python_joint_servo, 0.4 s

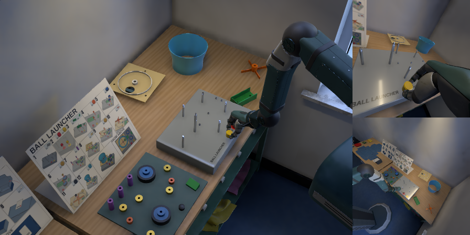R joints 4 72 107 -39 29, 575 -4 949, 14 28 -95, 90 -44 0, 9, tips 15 31 124, 15 64 125, 6 45 63. Torso joints 941. Base. Camera -129 884 2249, 51 -44 -74, -65 -76 0
arm.servo_j([0.065, 1.249, 1.871, -0.686, 0.499])
arm.gripper.move(0.009)
arm.move_thumb(0.015, 0.031, 0.124)
arm.move_index(0.015, 0.064, 0.125)
arm.move_middle(0.006, 0.045, 0.063)
torso.move(0.941)
base.move(0.000, 0.000, 0.000)

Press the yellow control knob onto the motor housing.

arm.servo_j([0.237, 1.273, 1.708, -0.554, 0.494])
arm.gripper.move(0.000)
arm.move_thumb(0.017, 0.050, 0.118)
arm.move_index(0.018, 0.044, 0.118)
